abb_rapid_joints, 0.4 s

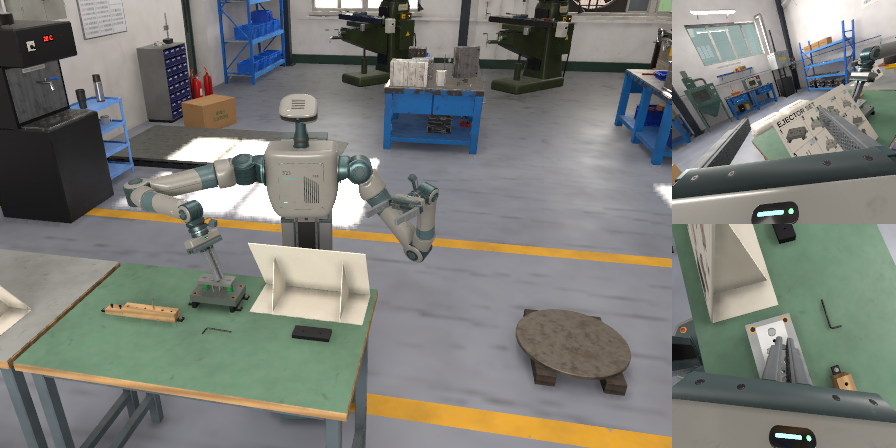R joints 71 72 -73 130 84 -68 3, 502 -282 970, 25 35 -90, 81 -58 0, 8. L joints 6 34 46 142 -80 77 -18, 442 317 1184, 71 -70 -7, -71 -70 -13, 128. Torso joints 715. Base. Camera 2177 190 2002, -90 -2 -44, -2 100 -1
T_ROB_R: MoveAbsJ [71.3,72.1,-72.6,130.4,84.2,-67.7,3.2], vmax, fine, tool0;
T_ROB_R: g_MoveTo 7.7;
T_ROB_L: MoveAbsJ [5.8,33.7,46.2,142.4,-80.3,77.4,-18.1], vmax, fine, tool0;
T_ROB_L: g_MoveTo 128.0;
Set_torso [715.1];
Set_base [0.0,0.0,0.0];

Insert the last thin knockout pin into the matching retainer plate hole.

T_ROB_R: MoveAbsJ [71.0,72.2,-72.7,130.3,83.9,-67.5,3.1], vmax, fine, tool0;
T_ROB_R: g_MoveTo 19.7;
Set_base [0.0,0.2,0.0];
